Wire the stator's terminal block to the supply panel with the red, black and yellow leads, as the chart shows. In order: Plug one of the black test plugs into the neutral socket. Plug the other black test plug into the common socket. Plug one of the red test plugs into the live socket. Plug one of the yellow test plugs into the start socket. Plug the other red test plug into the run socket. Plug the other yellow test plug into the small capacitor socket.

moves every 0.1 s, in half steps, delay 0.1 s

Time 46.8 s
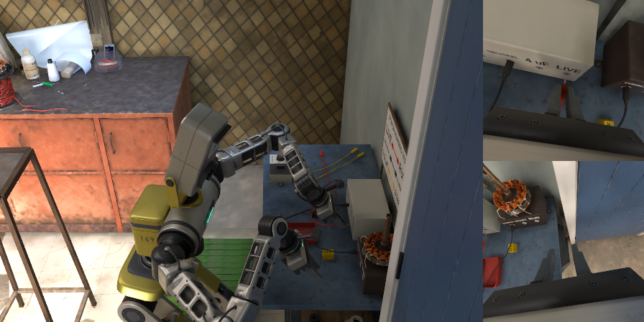C535 R544777511557582503505500400031e482773458 L576811598559581498497500400011e523765669

L512500499
L512500499
L512500499
L511500501
L513500500
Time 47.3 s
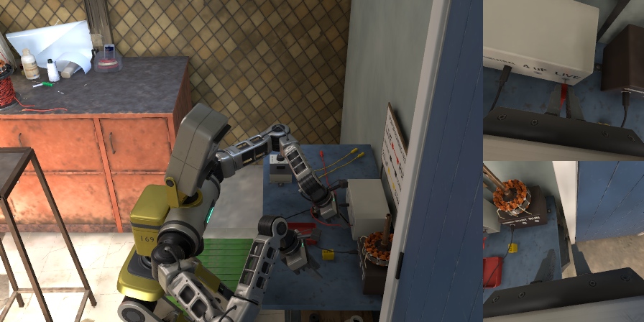C535 R543777511557582503505500400031e482773458 L578811598559581498497500400011e524765668

L516500500
L517500499
L517500499
L520500500
L523500500
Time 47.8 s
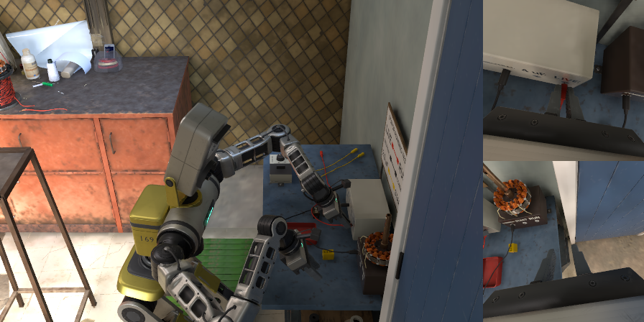C535 R543777511557582503505500400031e482773458 L581811598558581498497500400011e524765667

L517500499
L514500499
L510500500
L504500499
L500500500
L497500500
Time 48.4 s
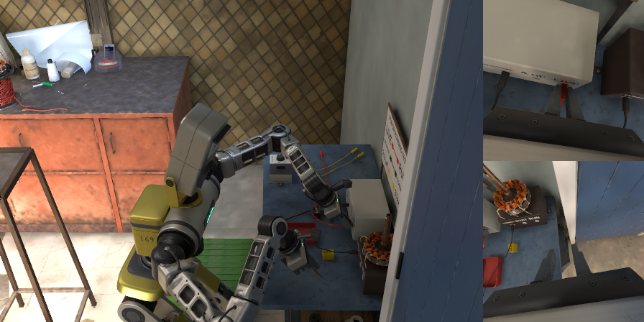C535 R544777511557582503505500400031e482773458 L581811598558581498497500400011e524765667

hold
hold
L497500500500500500520
hold
hold
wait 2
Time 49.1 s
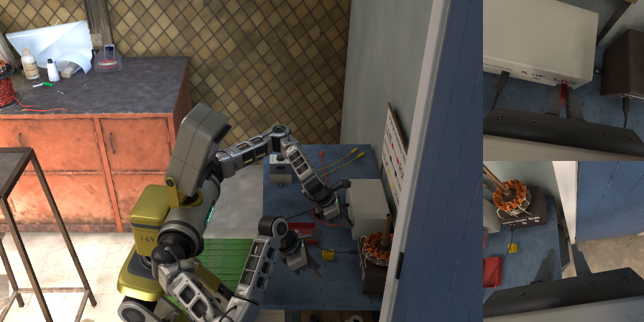C535 R544777511557582503505500400031e482773458 L581811598559580498497500400016e524766667

hold
L498492501
L494478499
L488454501
L482428506500496500500e492464503
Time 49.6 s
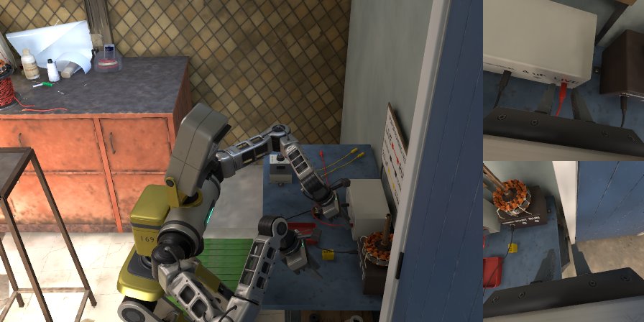C535 R544777511557582503505500400031e482773458 L579808598559581498497500400031e524764668

L481416525500490500500
L490420551500486500500
L503444579500484500500
L517472596502482499500
L526492604502482499500
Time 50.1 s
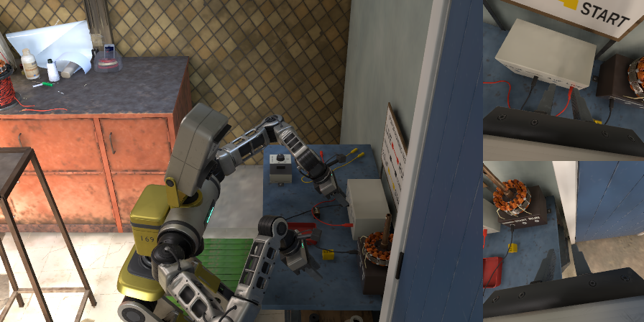C535 R544777511557582503505500400031e482773458 L577789611560580504508499400031e517758676

L529500605500482500500
L527504606500482500500
L527504606502482499500e462508535
L527502606502482499500
L527502606500482500500
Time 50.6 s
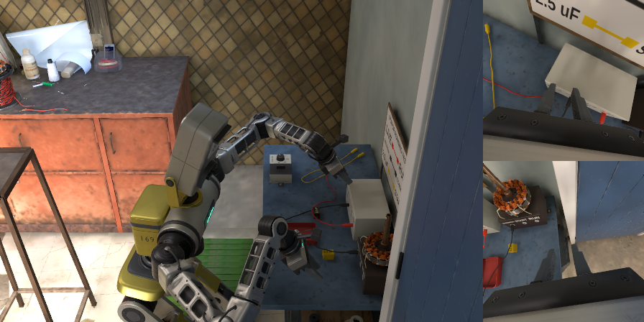C535 R544777511557582503505500400031e482773458 L585789640558580515525500403031e507762686

L527502606500482500500
L527502606502482499500
L527502606502482499500
L527502606502482499500
L524502605500482497500
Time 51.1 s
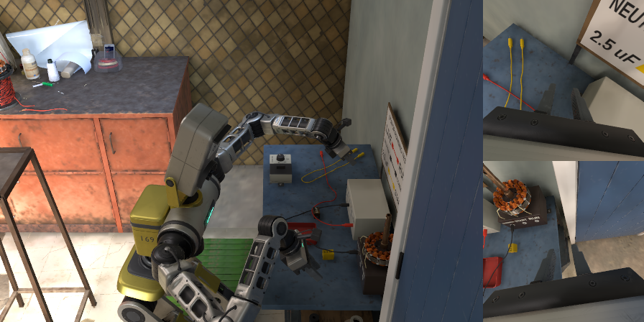C535 R544777511557582503505500400031e482773458 L592790669555580525540500409031e501765690

L526502604500482497500
L527504606500482500500e505492496
L526506604500482500500
L527516599502482499500
L528538590502482499500
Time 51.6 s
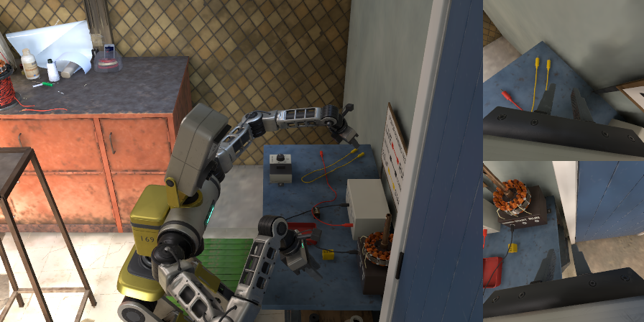C535 R544777511557582503505500400031e482773458 L599791698551580533555500417031e503764689

L527560573502484499500
L523578548502486499500
L517574525502492499500
L513554510502496499500
L505530503
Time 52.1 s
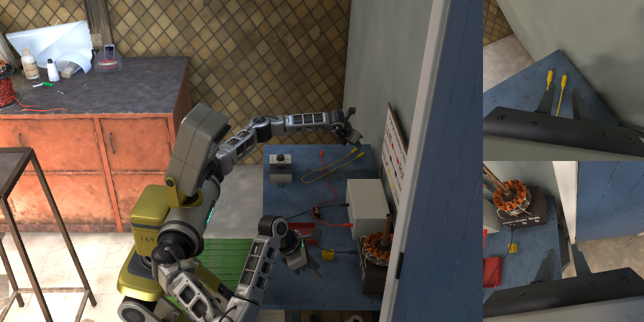C535 R544777511557582503505500400031e482773458 L605808713546579540565500424031e508769686

L503514500
hold
hold
hold
L507506502
L515514509
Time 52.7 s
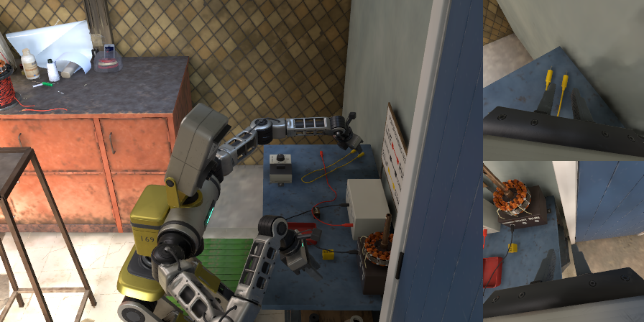C535 R544777511557582503505500400031e482773458 L606811713547579540565500424031e509769685

L521524514500502500500
L522528516
L520526512
L515522509
L509518505
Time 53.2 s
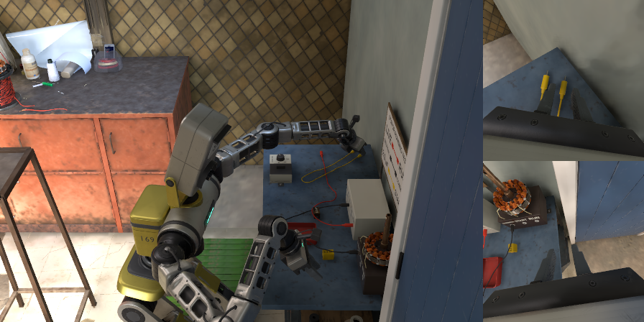C535 R544777511557582503505500400031e482773458 L611817716547579540564500424031e515772680

L507516505
L505512503
L501508502
L500504500
hold
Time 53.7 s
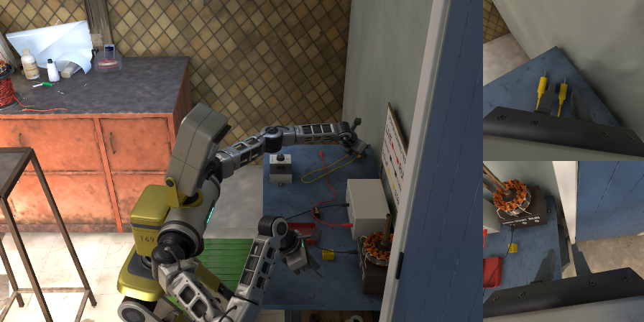C535 R544777511557582503505500400031e482773458 L612820717547579540565500424031e517773678

L500502500500500500469
hold
hold
hold
L500500500
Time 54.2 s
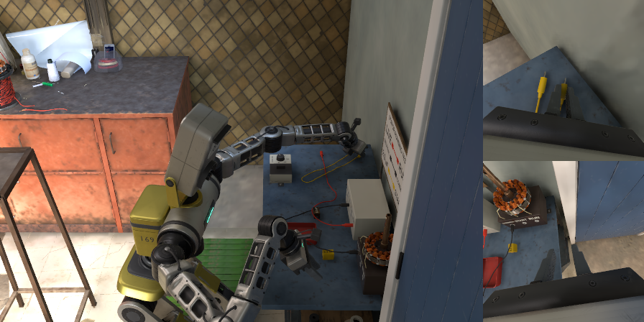C535 R544777511557582503505500400031e482773458 L612820717547579540565500424011e516773678

L500488500
L500468500
L500436500500502500500
L500410500500506500500
L499396498500508500500
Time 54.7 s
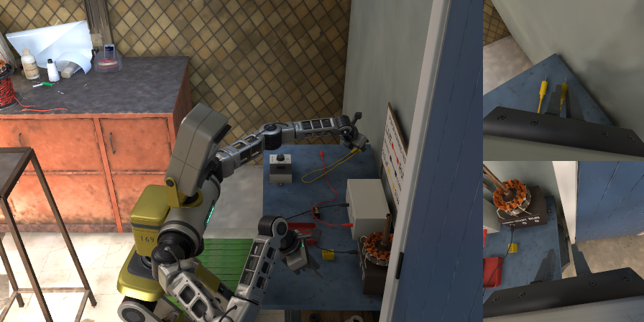C535 R544777511557582503505500400031e482773458 L612808717548579539563500422011e516768678

L498394497500508500500
L494398482500510500500
L486406466500512500500
L472434445500510500500
L460464427500510500500
